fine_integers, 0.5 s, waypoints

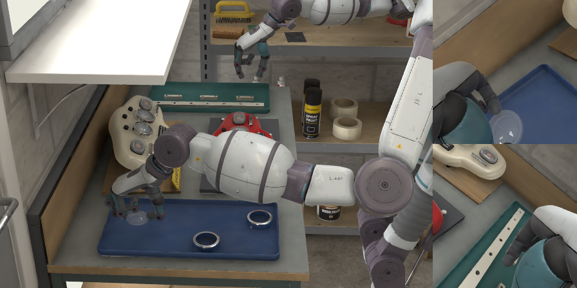R 464 -390 119, 0 0 -100, 98 18 0, 23, tips 21 28 153, 23 88 155, 8 54 93. L 724 352 37, -3 1 -100, -100 9 3, 28, tips 25 -25 134, 25 -92 135, 9 -56 79. Base. Camera 451 1592 925, 6 -88 -48, -100 -6 -1
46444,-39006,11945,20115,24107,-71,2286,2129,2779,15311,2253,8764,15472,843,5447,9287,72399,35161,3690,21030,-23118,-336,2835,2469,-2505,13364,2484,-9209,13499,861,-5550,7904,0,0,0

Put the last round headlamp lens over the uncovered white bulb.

46435,-39009,11951,20114,24106,-69,2320,2108,2808,15326,2233,8798,15474,843,5512,9285,66922,29474,8165,20517,-23440,-679,1326,2503,-2957,13215,2496,-8727,13378,859,-5568,7938,10,11,2
